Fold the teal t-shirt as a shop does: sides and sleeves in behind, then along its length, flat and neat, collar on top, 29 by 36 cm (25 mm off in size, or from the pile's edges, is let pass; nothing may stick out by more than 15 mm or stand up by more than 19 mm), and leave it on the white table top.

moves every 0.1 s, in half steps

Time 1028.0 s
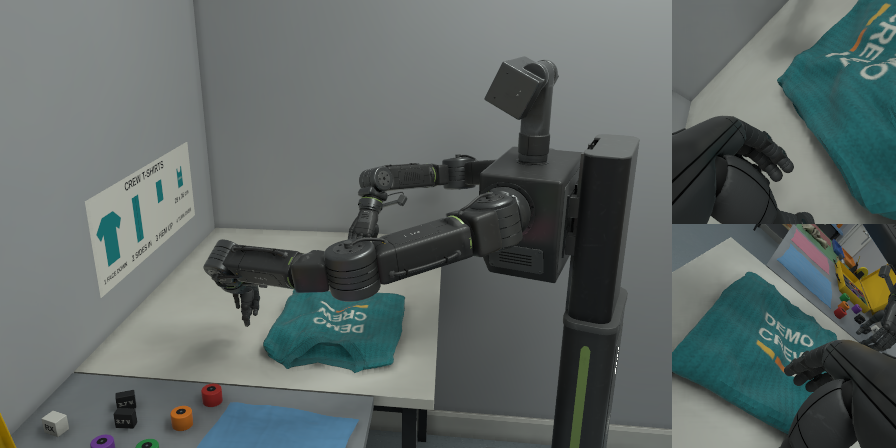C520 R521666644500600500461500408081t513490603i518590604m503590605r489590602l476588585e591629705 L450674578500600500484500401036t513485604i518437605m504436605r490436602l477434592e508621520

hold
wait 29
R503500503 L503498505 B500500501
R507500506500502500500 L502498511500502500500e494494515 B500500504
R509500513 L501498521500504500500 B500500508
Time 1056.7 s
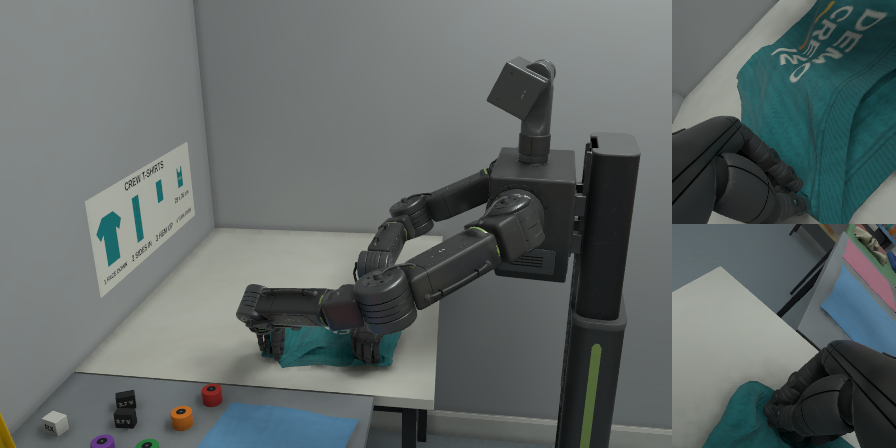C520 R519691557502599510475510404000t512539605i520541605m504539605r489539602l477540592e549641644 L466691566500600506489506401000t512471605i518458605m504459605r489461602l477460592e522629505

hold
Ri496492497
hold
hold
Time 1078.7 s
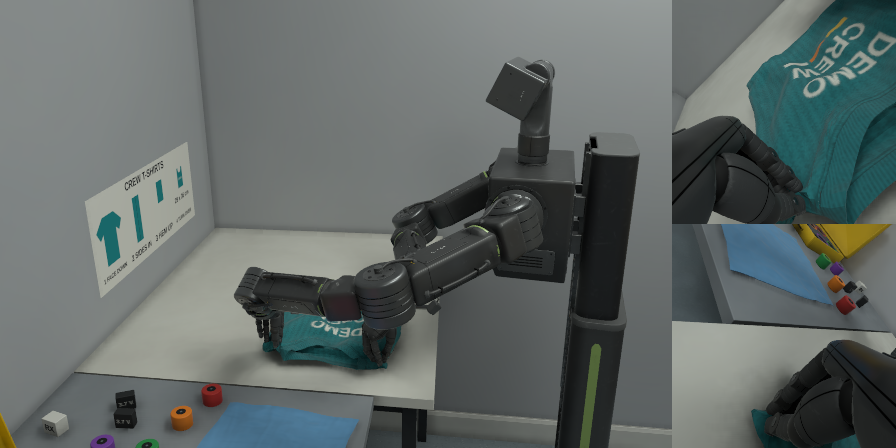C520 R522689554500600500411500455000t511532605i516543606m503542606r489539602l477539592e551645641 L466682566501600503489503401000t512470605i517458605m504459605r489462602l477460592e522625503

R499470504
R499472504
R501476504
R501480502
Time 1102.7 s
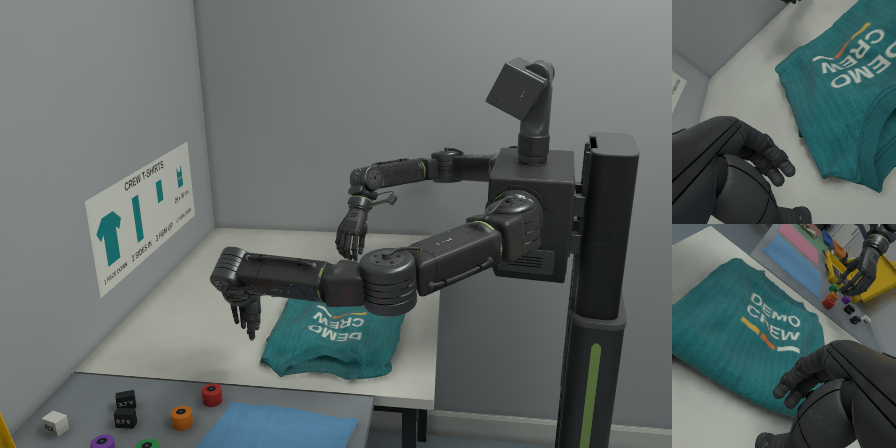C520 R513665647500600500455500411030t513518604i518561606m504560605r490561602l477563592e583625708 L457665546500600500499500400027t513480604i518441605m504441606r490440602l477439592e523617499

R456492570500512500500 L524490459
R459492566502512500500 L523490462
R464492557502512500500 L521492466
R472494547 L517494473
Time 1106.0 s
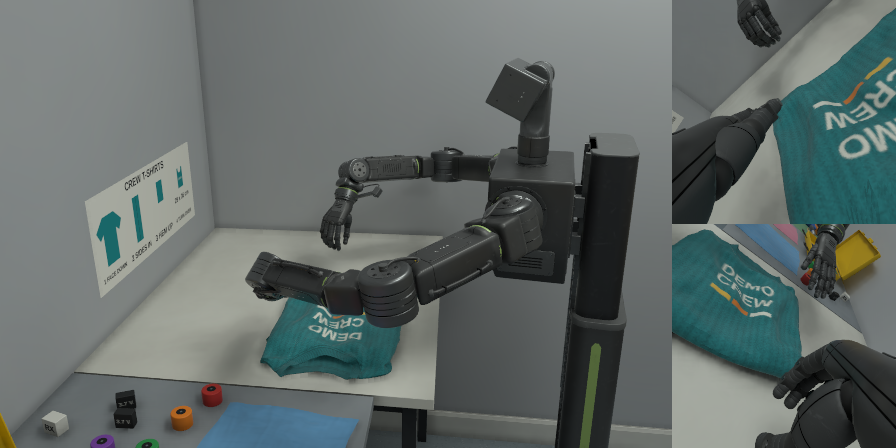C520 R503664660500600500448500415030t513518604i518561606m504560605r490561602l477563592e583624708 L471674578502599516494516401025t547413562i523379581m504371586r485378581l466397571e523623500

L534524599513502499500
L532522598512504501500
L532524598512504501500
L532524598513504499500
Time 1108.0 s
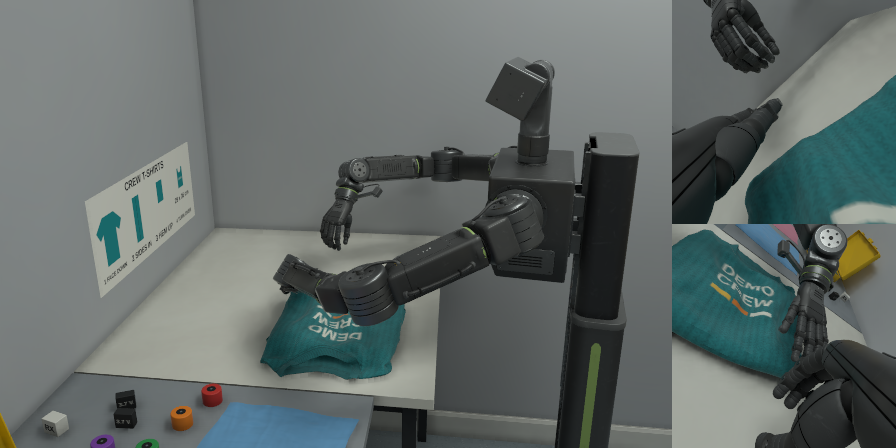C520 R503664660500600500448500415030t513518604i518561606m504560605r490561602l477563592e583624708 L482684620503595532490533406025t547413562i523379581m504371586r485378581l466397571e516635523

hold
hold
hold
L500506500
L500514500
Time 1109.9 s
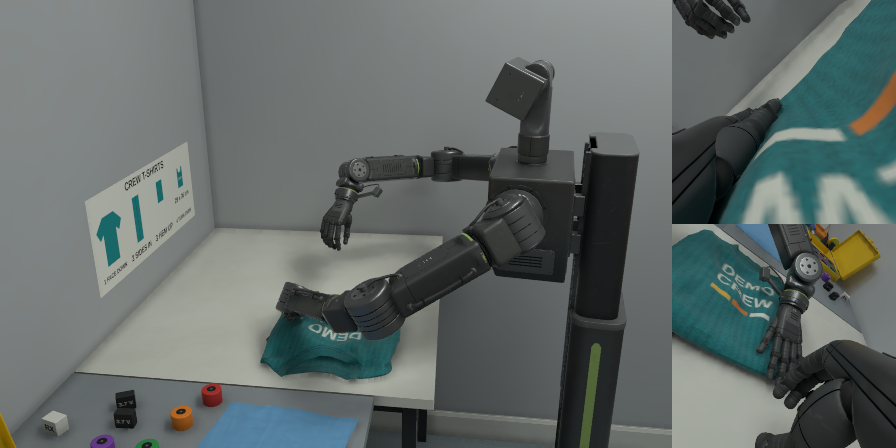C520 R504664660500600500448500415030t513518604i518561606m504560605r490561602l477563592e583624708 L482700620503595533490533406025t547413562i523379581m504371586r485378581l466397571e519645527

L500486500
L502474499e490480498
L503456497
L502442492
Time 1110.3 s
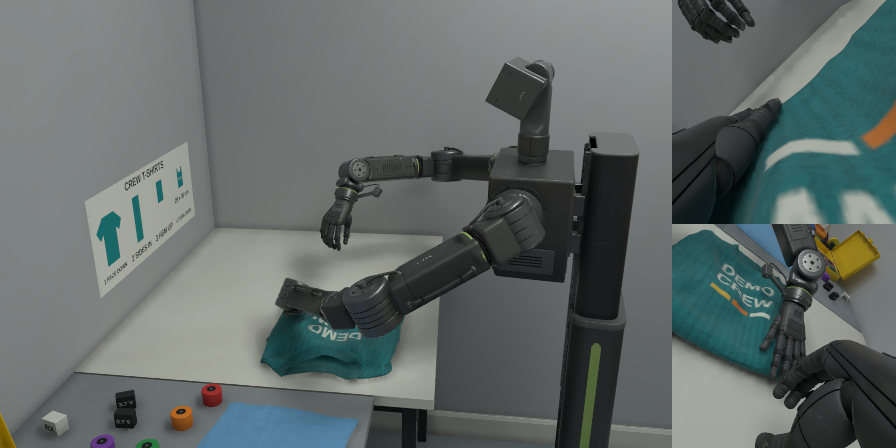C520 R503664660500600500448500415030t513518604i518561606m504560605r490561602l477563592e583624708 L482697619503595532490533406025t547413562i523379581m504371586r485378581l466397571e518642526

L500436482
L498438465
L499450444
L498466430
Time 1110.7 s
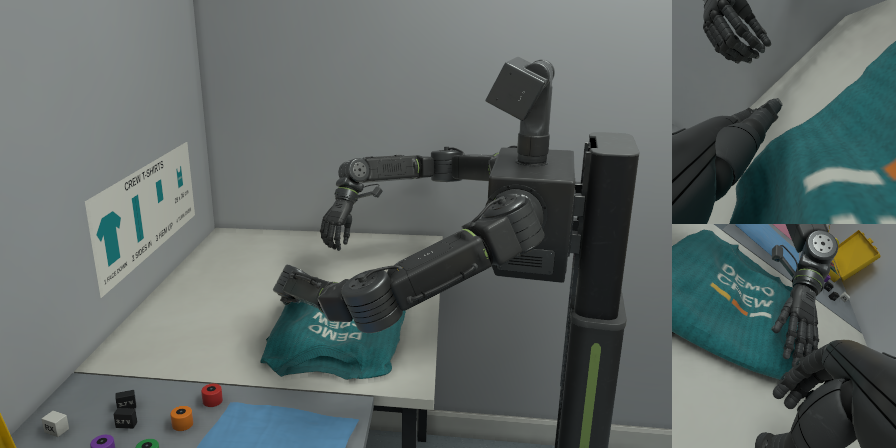C520 R504664660500600500448500415030t513518604i518561606m504560605r490561602l477563592e583624708 L482688615503595532490533406025t547413562i523379581m504371586r485378581l466397571e517637520

L497486419
L497502417
L497522425e520506458
L498536438e517512471
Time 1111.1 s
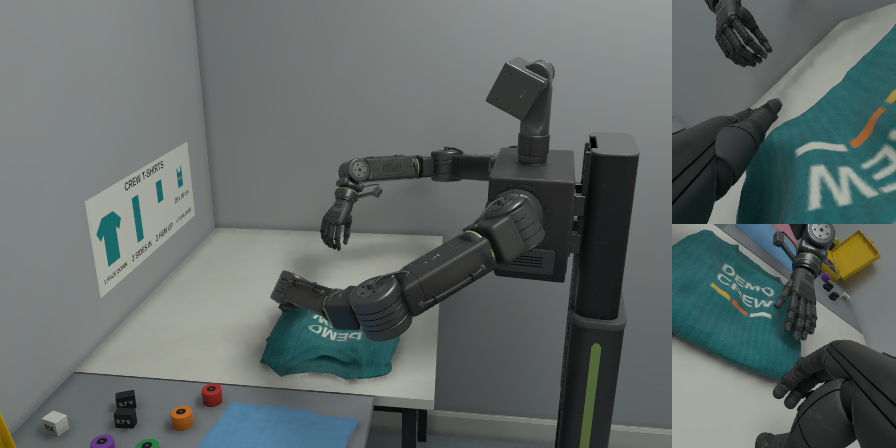C520 R504664660500600500448500415030t513518604i518561606m504560605r490561602l477563592e583624708 L482687602503594533490533406025t547413562i523379581m504371586r485378581l466397571e521636511

L500548459e513520489
L500552475500500498500e510524502
L501550488
L501544494
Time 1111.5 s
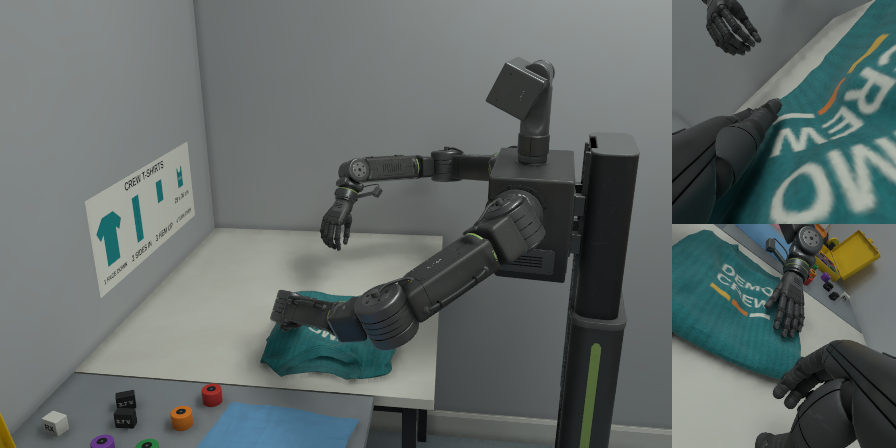C520 R503664660500600500448500415030t513518604i518561606m504560605r490561602l477563592e583624708 L481694597504594533490533406025t547413562i523379581m504371586r485378581l466397571e523640509

L502536499
L502526500
L502518500
hold
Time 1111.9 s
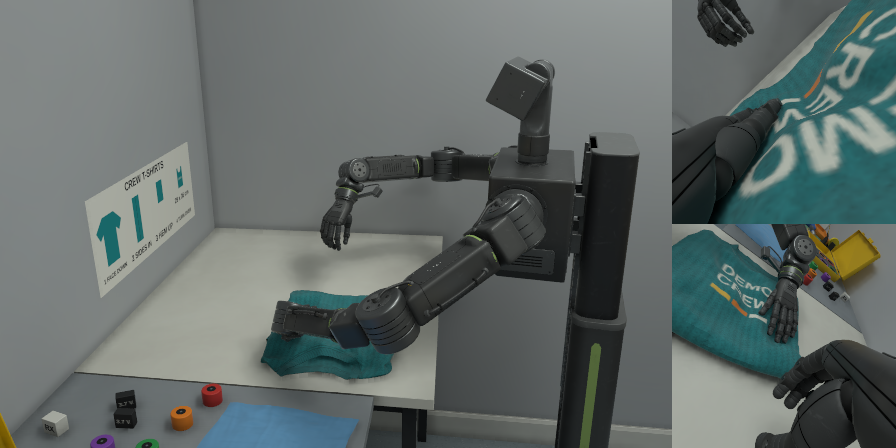C520 R504664660500600500448500415030t513518604i518561606m504560605r490561602l477563592e583624708 L481700597504594533490534406025t547413562i523379581m504371585r485378581l466397571e523642511

L502504499500500502500
Li500501501
hold
Lm500501501
L502500500
L502496500
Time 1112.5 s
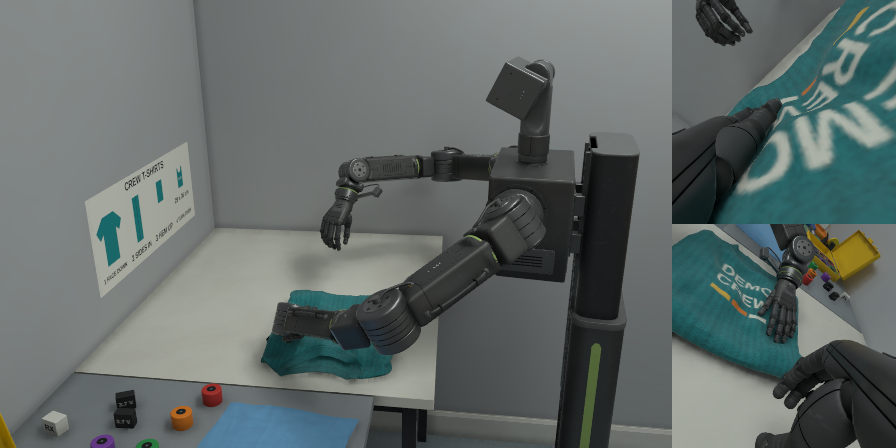C520 R504664660500600500448500415030t513518604i518561606m504560605r490561602l477563592e583624708 L481701597503594533490534406025t547413562i523379580m504371585r485378581l466397571e524643511

L502486500i500502502m500501502
L502474499
L500456498
L499442494m500500499
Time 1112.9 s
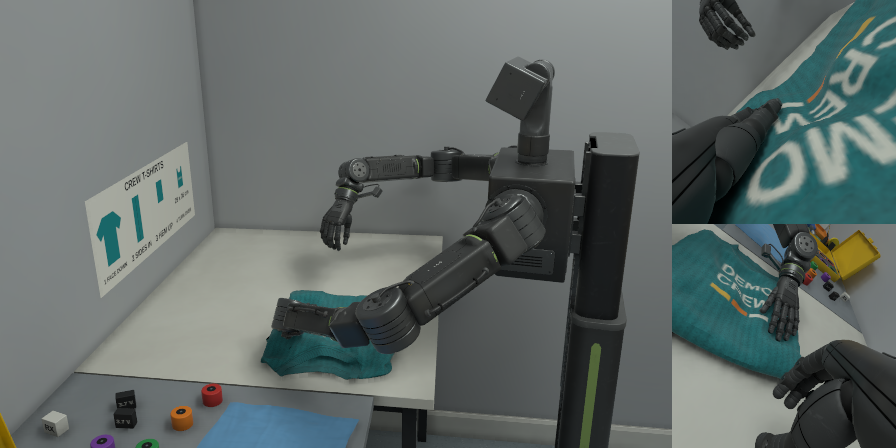C520 R503664660500600500448500415030t513518604i518561606m504560605r490561602l477563592e583624708 L481697597503594533490533406024t547413562i523381582m504371586r485378581l466397571e523641510

L496434481i500499500m500498498
L492436463i500499499e501464469
L490450446m500499498e506468465
L486468431m500498498e511476464
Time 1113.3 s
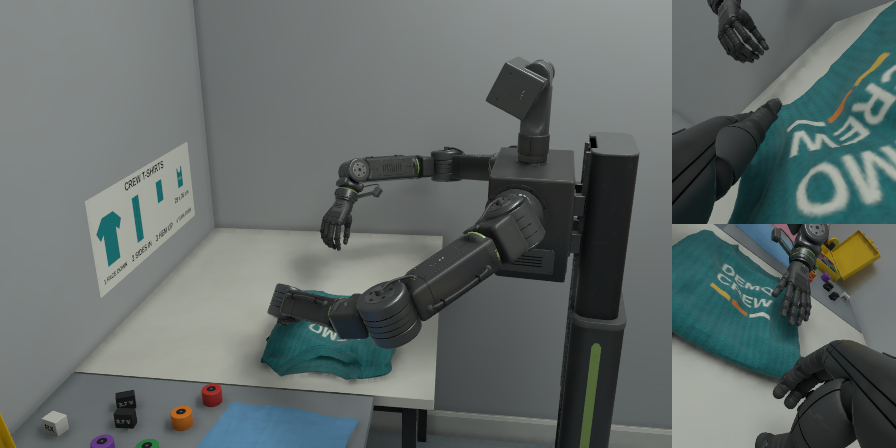C520 R503664660500600500448500415030t513518604i518561606m504560605r490561602l477563592e583624708 L480688592503594533490533406024t547413562i522381583m504371586r485378581l466397571e524636505

L484488422i500501500
L482504422i500501500m500499498
L484522428m500498498
L489538442i500496495
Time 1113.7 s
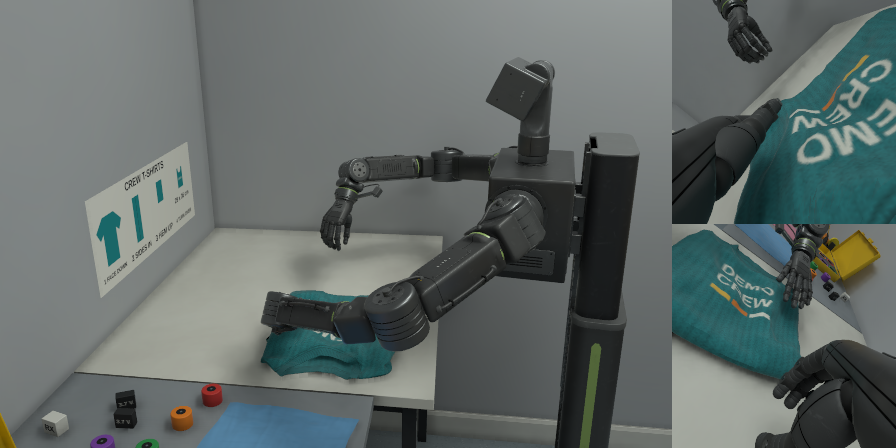C520 R503664660500600500448500415030t513518604i518561606m504560605r490561602l477563592e583624708 L478687580503594533490533406022t547413562i522384587m504372587r485378581l466397571e527634499

L493548461m500499498
L497552479m500498498
L500550490
L501542496m500499498
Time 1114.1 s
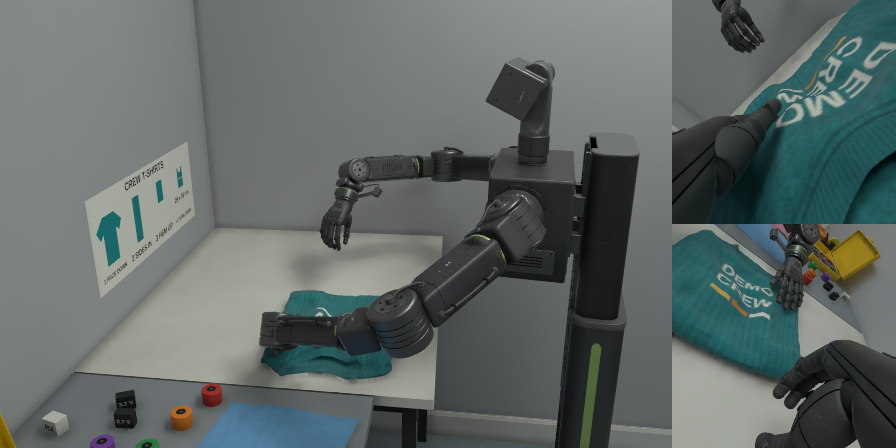C520 R503664660500600500448500415030t513518604i518561606m504560605r490561602l477563592e583624708 L477694575504594533490534406023t547413562i522382584m504371586r485378581l466397571e528638500

L502534499i500501500m500499498
R502498500 L502526500
Lm500499498
Li501496495
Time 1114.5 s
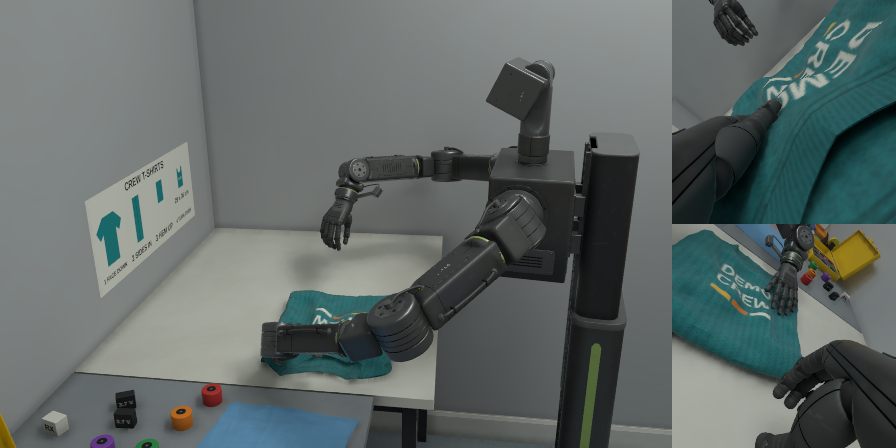C520 R503664660500600500448500415030t513518604i518561606m504560605r490561602l477563592e583624708 L477700575504594533490534406023t547413562i522383585m504372587r485378581l466397571e528640501

Li501496494
Li500499498
Li500499497m500497496
Li501499497
Li501499496m500497495
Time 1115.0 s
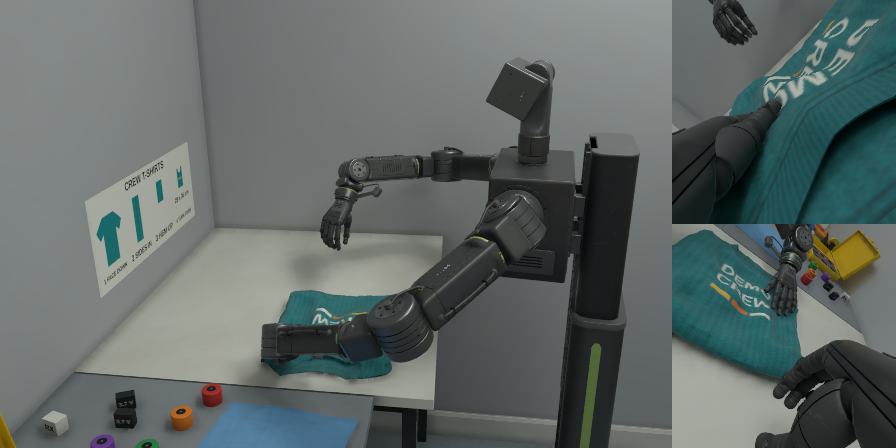C520 R503664660500600500448500415030t513518604i518561606m504560605r490561602l477563592e583624708 L477700575503594534490534406024t547413562i522380582m504372587r485378581l466397571e528641502

L502496499i501499495m500497495l500500501
L502486500i501498494m500498495
L502470500m500498495e495482495
L502452500i500499499m500498497e495472488
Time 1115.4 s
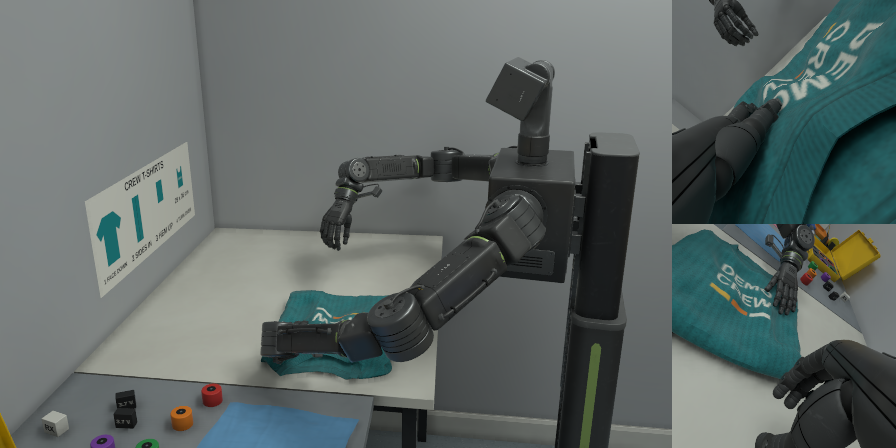C520 R503664660500600500448500415030t513518604i518561606m504560605r490561602l477563592e583624708 L477700575503594533490533406026t547413562i523378577m504370584r485378581l466396571e528640501

L502436500i500501504m500501501l500500499
L500422498m500501503l500500499
L500416498i499502504m500502503
L501420496494498501500i499502503
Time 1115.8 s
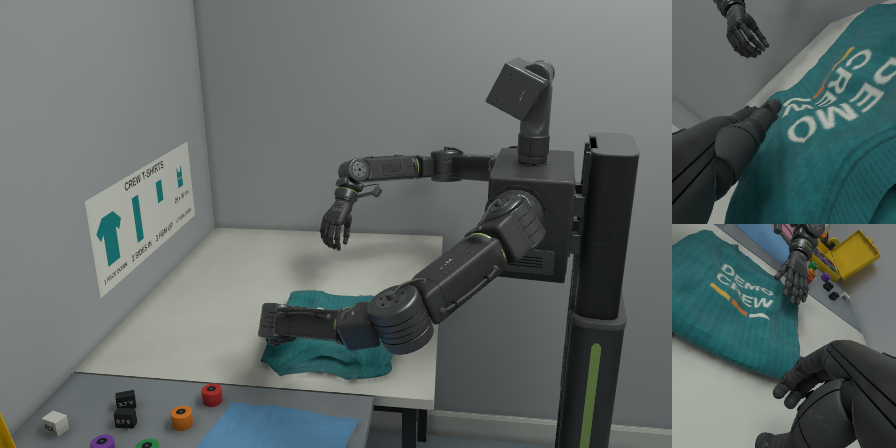C520 R503664660500600500448500415030t513518604i518561606m504560605r490561602l477563592e583624708 L476688575503594533490533406026t547413562i523378580m504370585r485378581l466397571e528634498

L500428492490498500500m500501501
L494434482484496500500
L487438470481494502500
L480440456479494501500
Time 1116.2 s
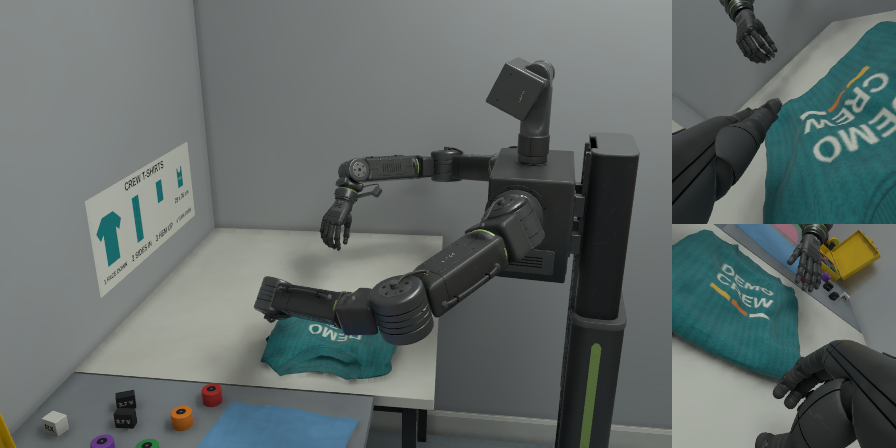C520 R503664660500600500448500415030t513518604i518561606m504560605r490561602l477563592e583624708 L475677572503597526492526404025t547413562i522380581m504371585r485378581l466397571e528628495

L475444442479494501500e498458489
L470448429479494501500
L464454417479494501500
L458460408479494503500
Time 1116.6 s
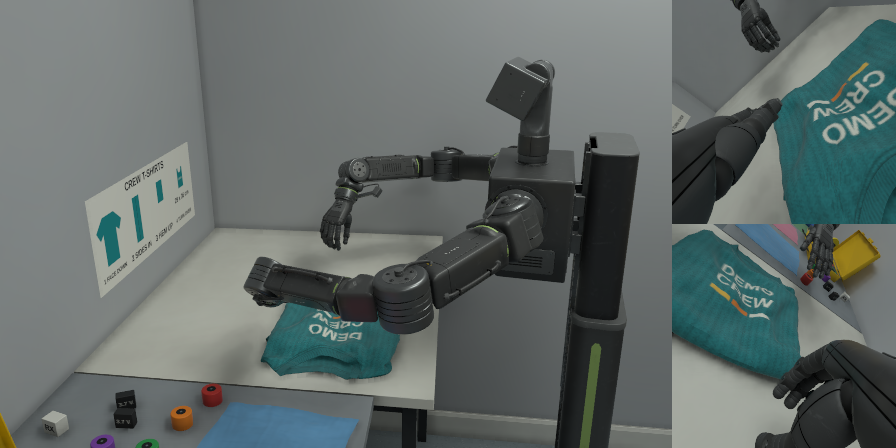C520 R503664660500600500448500415030t513518604i518561606m504560605r490561602l477563592e583624708 L471669561501599515495515401025t547413562i522380581m504371585r485378581l466397571e528622493

L456466401479494501500
L458474401481494502500
L462480411483496502500
L468488427487496501500
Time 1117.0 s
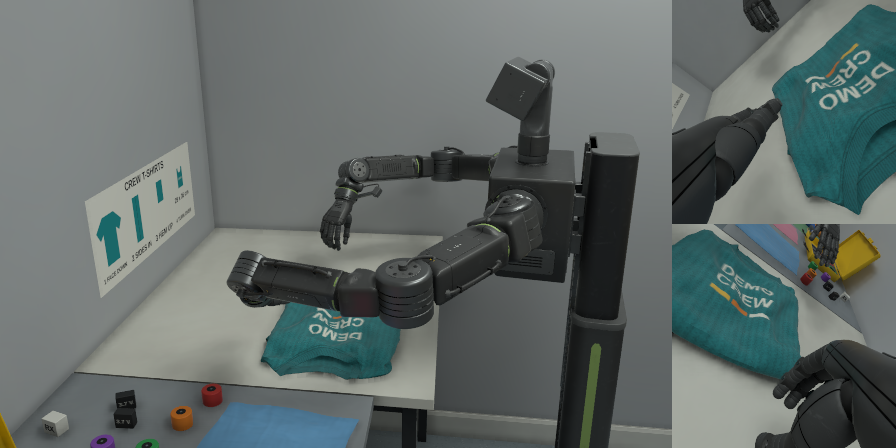C520 R503664660500600500448500415030t513518604i518561606m504560605r490561602l477563592e583624708 L464665545501600505498505400025t547413562i522380581m504371585r485378581l466397571e529619492

L476492445489498502500
L488496466
hold
hold
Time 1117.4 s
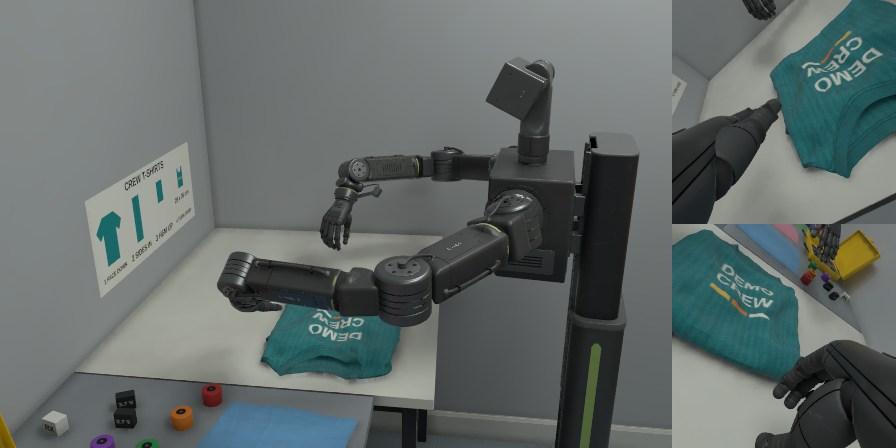C520 R503664660500600500448500415030t513518604i518561606m504560605r490561602l477563592e583624708 L461664538500600500499500400025t547413562i522380581m504371585r485378581l466397571e528618492

hold
L502498500
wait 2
Lt512510506i499505506m500503503r500501501l500500501
Lt519533521i498514514m500513511r501506507l501501503
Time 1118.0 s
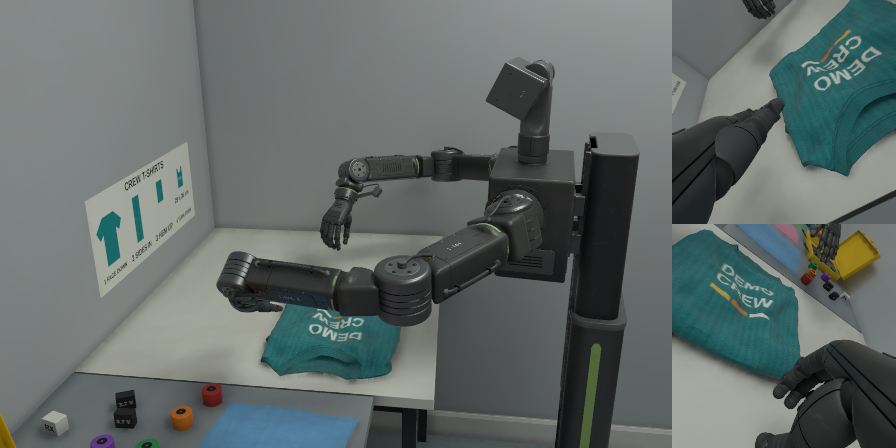C520 R503664660500600500448500415030t513518604i518561606m504560605r490561602l477563592e583624708 L461664538500600500499500400027t553417565i522382584m504373587r485379582l466396571e528618492

Lt508558535i496522518m500526516r502513512l504506507
Lt476575537i497522515m500527514r504526518l507511511
Lt451571523i498516509m500526509r503519512l508512510
Lt459546508i499511505m500516504r502514507l506506505
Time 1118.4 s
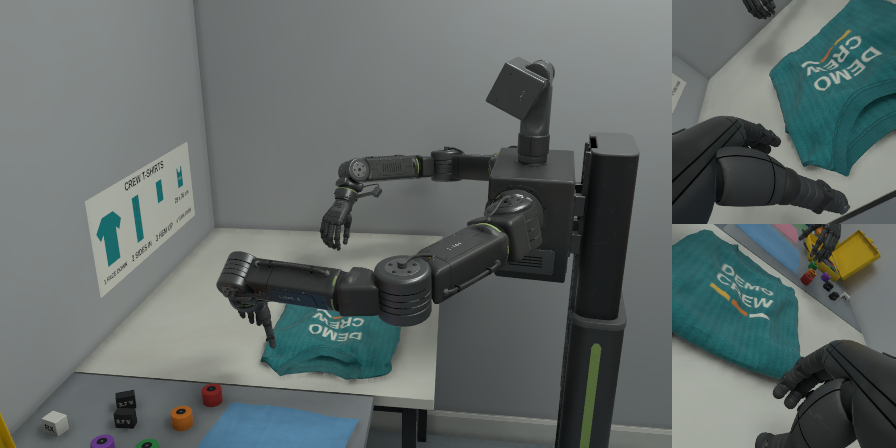C520 R503664660500600500448500415030t513518604i518561606m504560605r490561602l477563592e583624708 L461664538500600500499500400071t541487605i518405601m504401603r489400599l473407582e528618492

Lt472524499r501509504l503505503
Lt488509498
Lt495504499l501501501
Lt498501500r500502500l501501501
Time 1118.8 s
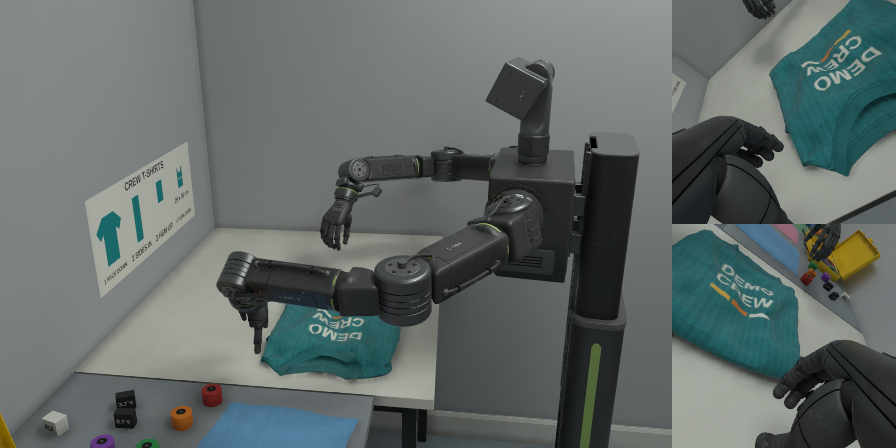C520 R503664660500600500448500415030t513518604i518561606m504560605r490561602l477563592e583624708 L461664538500600500499500400081t513510603i518410604m504410605r490409602l476412585e528618492

Ll501501501
Ll501500500
Ll500499500
hold
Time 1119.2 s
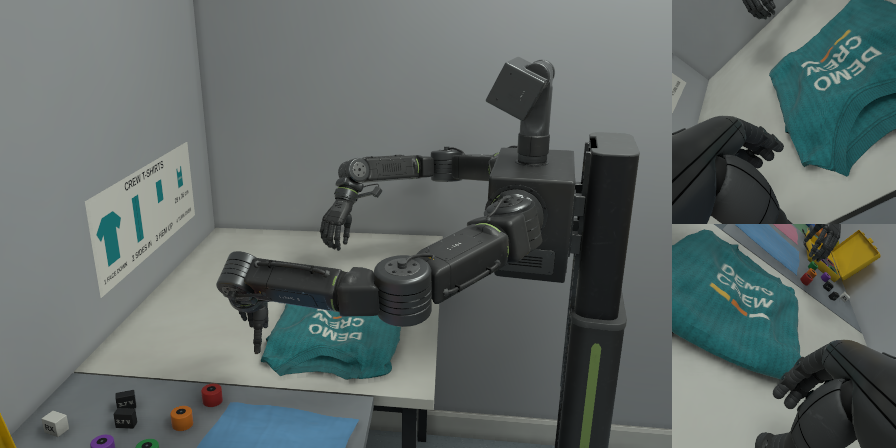C520 R503664660500600500448500415030t513518604i518561606m504560605r490561602l477563592e583624708 L461664538500600500499500400081t513510603i518410604m504410605r490410602l477412586e528618492

hold
hold
hold
hold
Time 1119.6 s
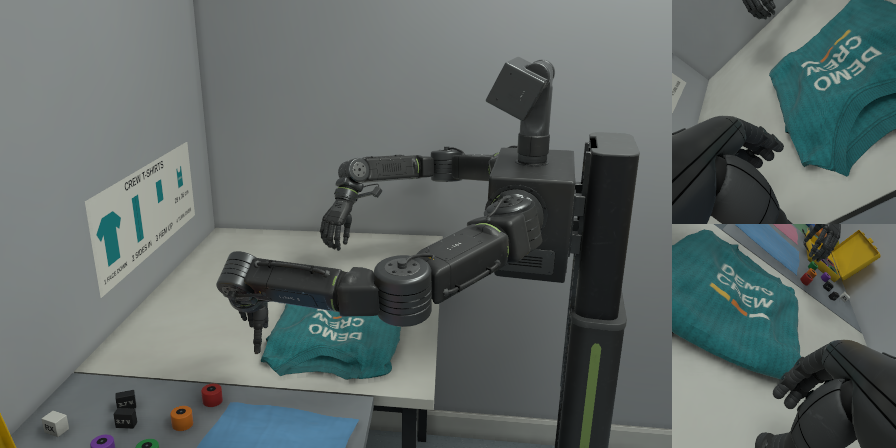C520 R503664660500600500448500415030t513518604i518561606m504560605r490561602l477563592e583624708 L461664538500600500499500400081t513510603i518410604m504410605r490410602l476412586e528618492

done
